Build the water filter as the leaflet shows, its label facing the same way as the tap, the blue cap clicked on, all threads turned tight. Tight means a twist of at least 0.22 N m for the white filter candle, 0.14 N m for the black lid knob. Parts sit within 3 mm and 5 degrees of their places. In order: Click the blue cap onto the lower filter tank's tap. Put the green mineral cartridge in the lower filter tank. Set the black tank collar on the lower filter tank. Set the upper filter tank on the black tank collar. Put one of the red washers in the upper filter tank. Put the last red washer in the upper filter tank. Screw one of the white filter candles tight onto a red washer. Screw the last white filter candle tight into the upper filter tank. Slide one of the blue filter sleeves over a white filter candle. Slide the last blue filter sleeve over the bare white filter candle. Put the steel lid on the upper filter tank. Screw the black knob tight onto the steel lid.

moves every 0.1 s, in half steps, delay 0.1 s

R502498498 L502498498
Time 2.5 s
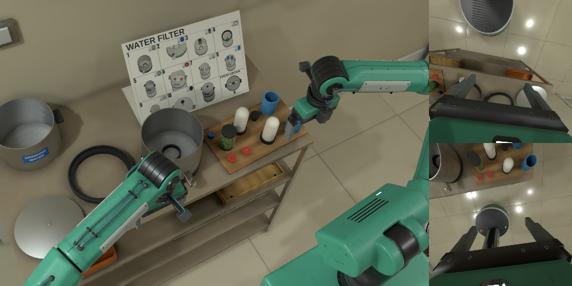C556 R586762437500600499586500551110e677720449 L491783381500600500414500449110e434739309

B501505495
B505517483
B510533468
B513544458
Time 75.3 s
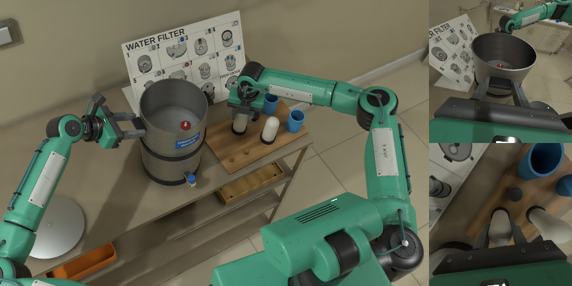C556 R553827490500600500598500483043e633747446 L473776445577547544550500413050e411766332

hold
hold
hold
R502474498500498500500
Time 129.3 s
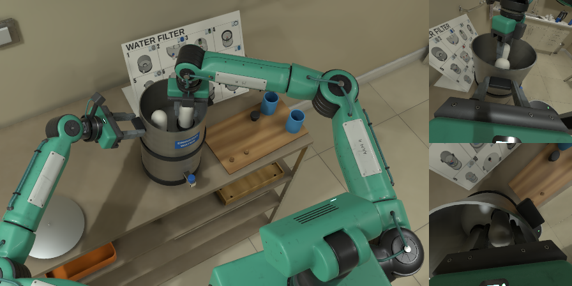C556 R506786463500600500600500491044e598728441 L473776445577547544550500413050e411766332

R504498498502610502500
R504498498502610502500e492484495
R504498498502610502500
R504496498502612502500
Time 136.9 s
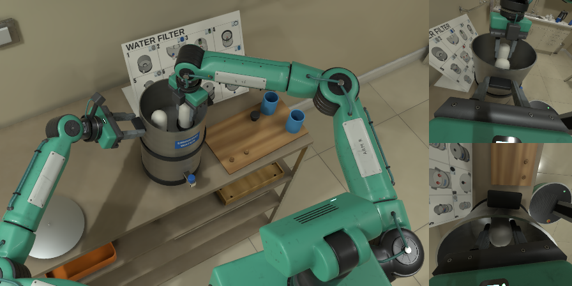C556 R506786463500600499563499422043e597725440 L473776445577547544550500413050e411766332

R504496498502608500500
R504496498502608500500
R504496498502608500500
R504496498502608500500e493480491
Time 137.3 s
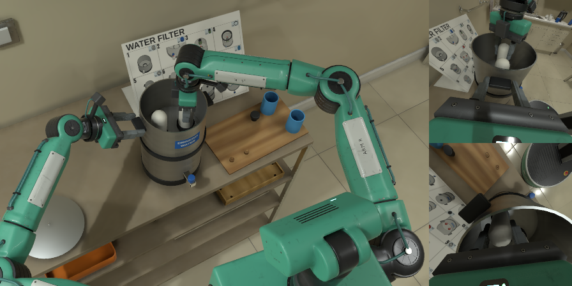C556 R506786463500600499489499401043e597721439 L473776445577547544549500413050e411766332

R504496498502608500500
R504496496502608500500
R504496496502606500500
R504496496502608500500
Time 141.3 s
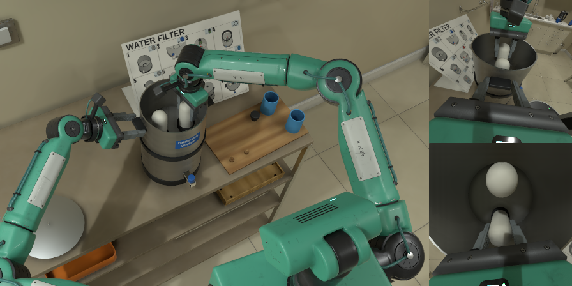C556 R507786463500600500434500575045e593708433 L473776445577546544550500413050e410766332

hold
hold
R504486498
R504462498
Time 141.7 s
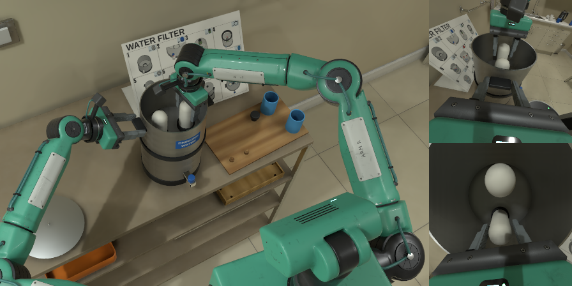C556 R507786463500600500436500576054e593708433 L474776445577547545550500414050e410766332

R504430498
R504404496e498464480
R516400504500500502516e506462481
R536412518e521472492
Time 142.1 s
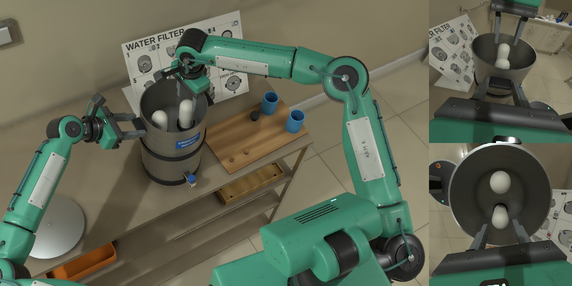C556 R507773463500600500436500577054e594702430 L474776445577547545550500414050e410766332

R562442539
R585472553
R595506558
R595530558
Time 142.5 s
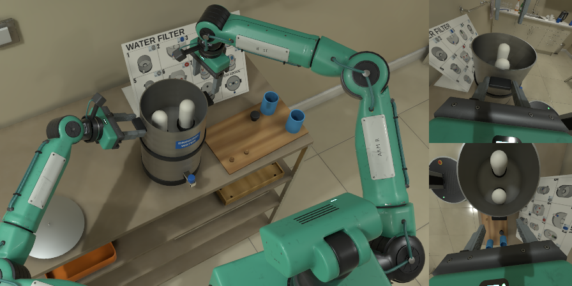C556 R521760472499600500436500577070e603697430 L474776445577547545550500414050e410766332

R587550555500500498500
R583564553
R577572548
R574578546
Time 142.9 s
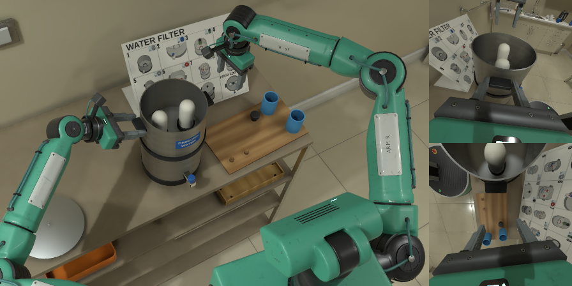C556 R538771484500600500436500577070e617702435 L474776445577547545550500414050e410766332

R572580544e534540518
R572580542e534544518
R572580544e538564524
R572580546e538570522
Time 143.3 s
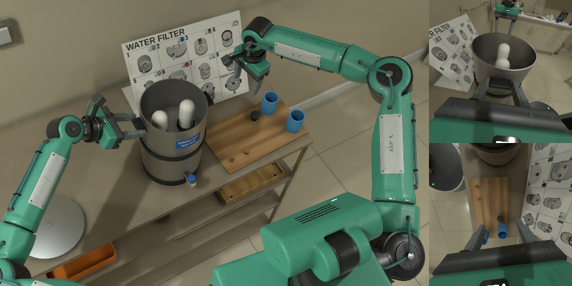C556 R551786493500600500436500577070e626711439 L474776445577547544550500414050e410766332

R574580546
R574576544
R572576544
R572576544
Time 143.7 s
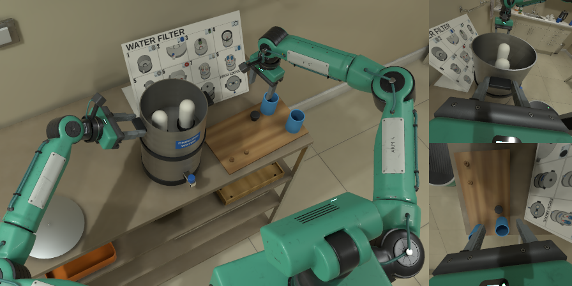C556 R568806504500600500436500577070e634723442 L474776445577547544550500414050e410766332

R564568541
R551550531
R532530517
R516512506
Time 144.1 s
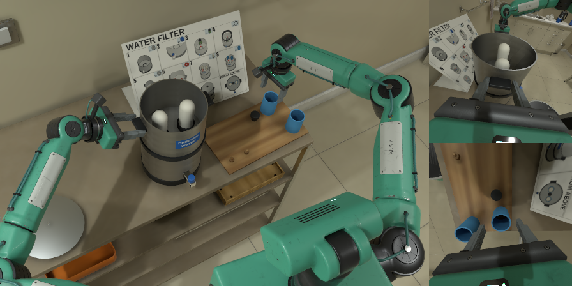C556 R579818512500600500436500577070e638733444 L474776445577547544550500413050e410766331

hold
hold
hold
hold
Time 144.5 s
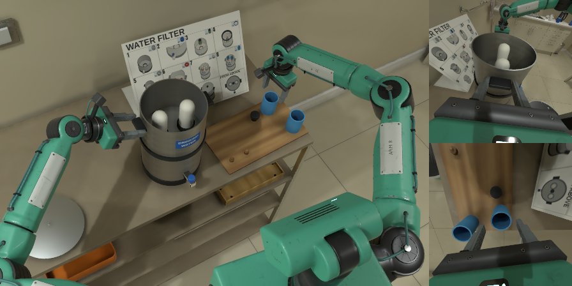C556 R581820513500600500436500577070e638734444 L474776445577547544550500413050e410766332

R500500498
hold
R500500498
hold
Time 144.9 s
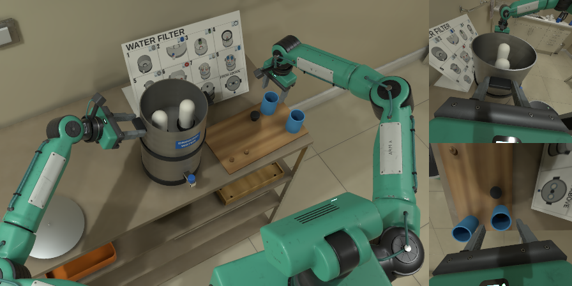C556 R580820513500600500436500577070e638734444 L474776445577547544550500413050e410766332

hold
R502512498
R502528500
R502540500
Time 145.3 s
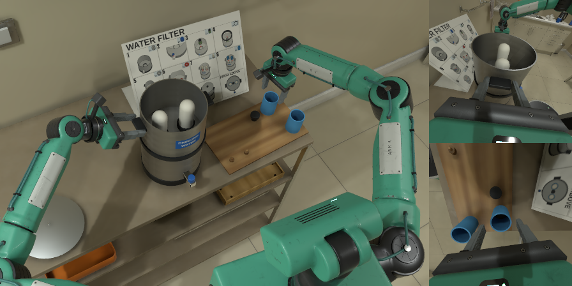C556 R580822513500600500436500577070e638735444 L474776445577547544550500413050e410766332

R500540500
R500528498
R500516496
R502504498
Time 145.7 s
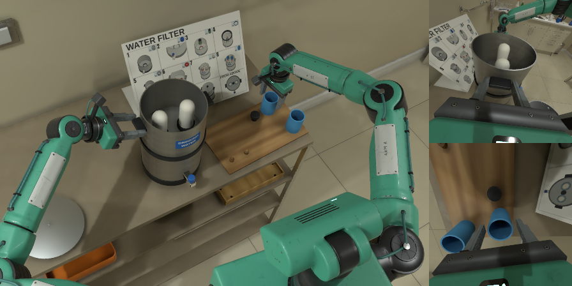C556 R580830513500600500436500577070e636740445 L474776445577547544550500413050e410766332

hold
R502498498500500500460
R502498498500500500460
R502498498500500500460
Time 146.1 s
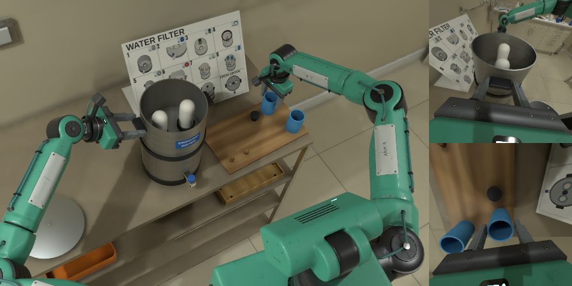C556 R580830513500600500436500577061e636740445 L474776445577547544550500413050e410766332

R500498498500500500490
R500498498500500500490
R502498498500500500490
hold
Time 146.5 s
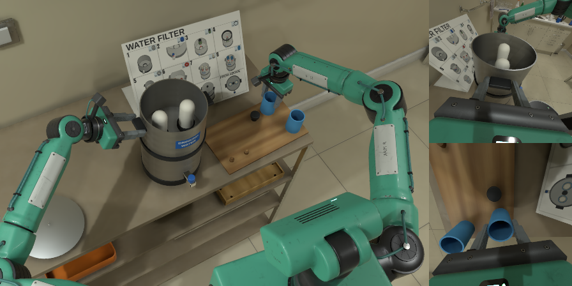C556 R580830513500600500436500577052e636740445 L474776445577547544550500413050e410766332

hold
hold
hold
R498474496
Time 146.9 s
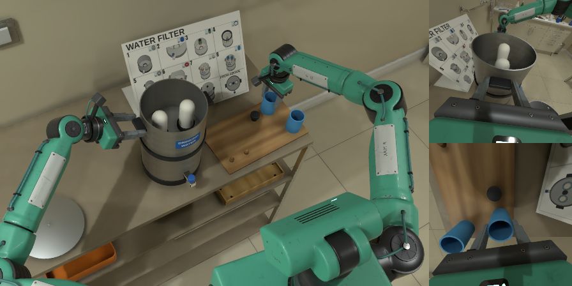C556 R580830513500600500436500577052e636740445 L474776445577547544550500413050e410766332

R495448491
R480422484500498500500e494458495
R465412472500496500500e488450495
R451408465e485448492
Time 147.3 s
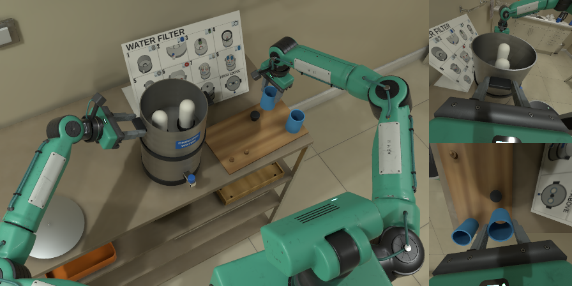C556 R577818511500600500435500576052e637734444 L474776445577547544550500413050e410766332

R446412458500498500500e481452492
R442414458500496500500
R440416458
R438418455498498502500
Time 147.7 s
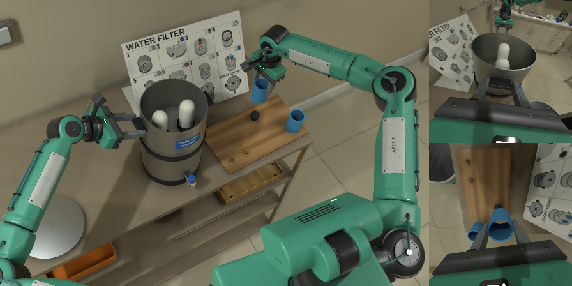C556 R567802504500600501433500575052e634723442 L474776445577547544550500413050e410766332

R438420453498498502500
R438418455500496500500
R438418455
R440418456500498500500
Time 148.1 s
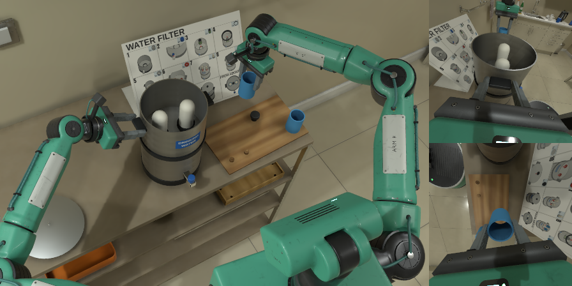C556 R552783493500600500432500573052e629713440 L474776445577547544550500413050e410766332

R442416456500496502500
R442416456
R442416458500496500500e446462480
R440418456
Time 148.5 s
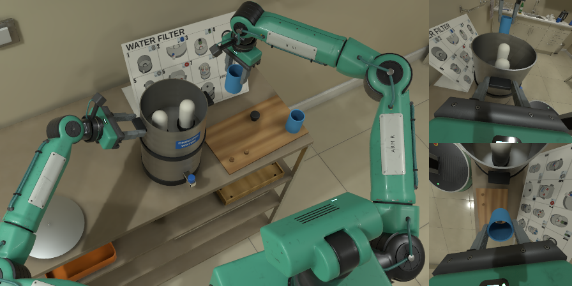C556 R540768485500600500430500572052e621705436 L474776445577547544550500413050e410766332

R436420453500496500500
R433430451500496500500
R427444446500494500500
R420466441500494500500
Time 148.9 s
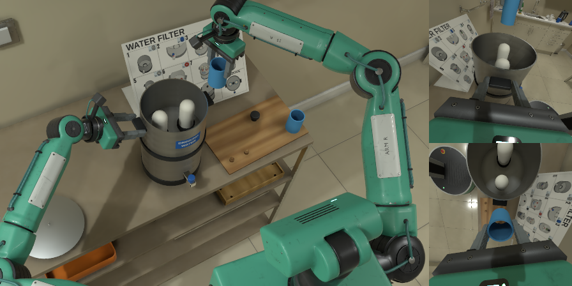C556 R526751476500600500428500570052e610697431 L474776445577547544550500413050e410766332

R416486439500494502500
R423518446500494502500
R440544456500494500500
R466554474500494500500
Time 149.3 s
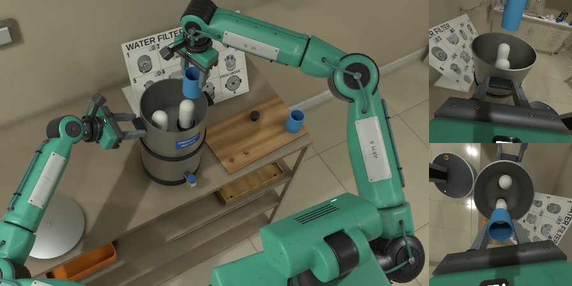C556 R507750462500600500425500566052e596696427 L474776445576547544550500414050e411766332

R491548491
R502528498
R504510498
hold
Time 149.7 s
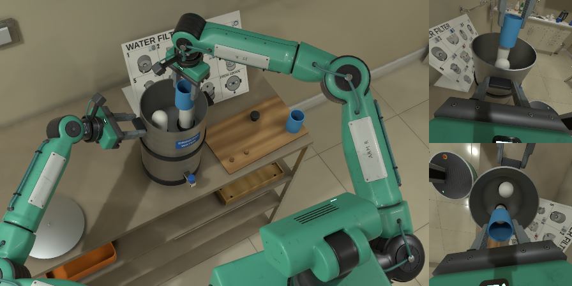C556 R504758460500600500424500565052e593700429 L474776445577547544550500414050e410766332

hold
hold
hold
R504498498
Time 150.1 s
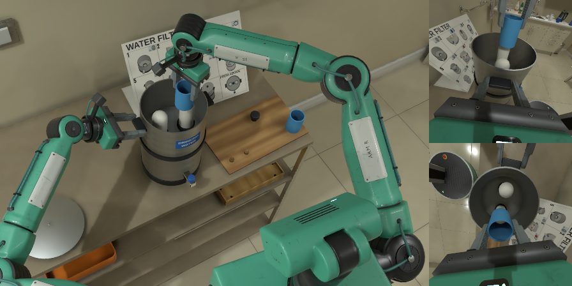C556 R504759460500600500424500565052e593700429 L474776445577547544550500414050e410766332

R506498499
hold
hold
hold
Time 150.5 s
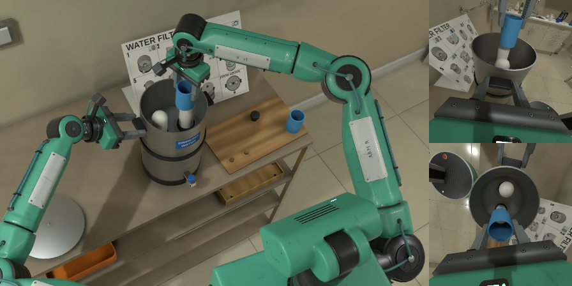C556 R504759460500600500424500565052e593700429 L474776445577547544550500414050e410766332

R511504509
R520514518498500502500
R517534514
R510552505
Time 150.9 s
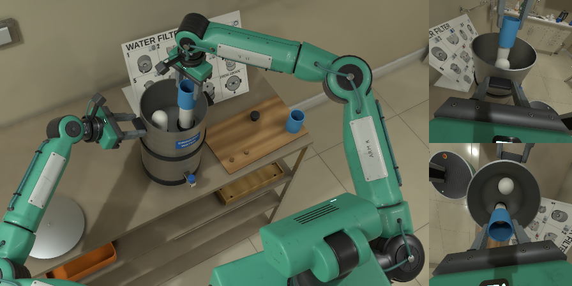C556 R506761463500600499424500565052e595701430 L474776445577547544550500414050e410766332

R502564498e493524511
R502568498
R502568498502500500500
R504568498
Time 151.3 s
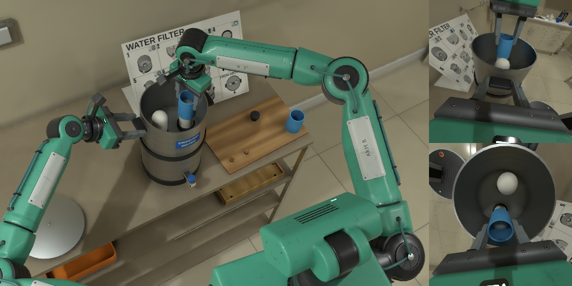C556 R507775463500600499424500565052e595705432 L474776445577547544550500413050e410766332

R502552498
R502536498
R502516498
hold
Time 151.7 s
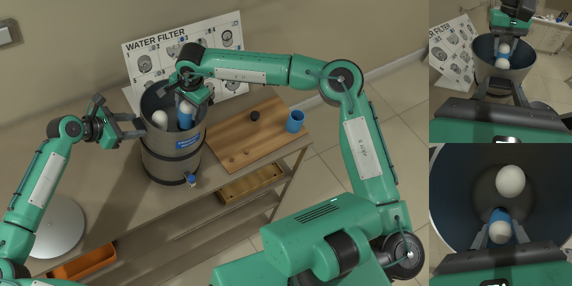C556 R507785463500600500424500565052e595710435 L474776445577547544550500413050e410766332

hold
R504500498500500500510
hold
hold
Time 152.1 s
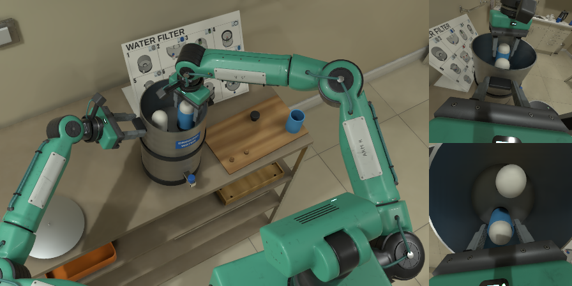C556 R507786463500600500424500565062e595711435 L474776445577547544550500413050e410766332

hold
R502484498
R502460498
R502434498
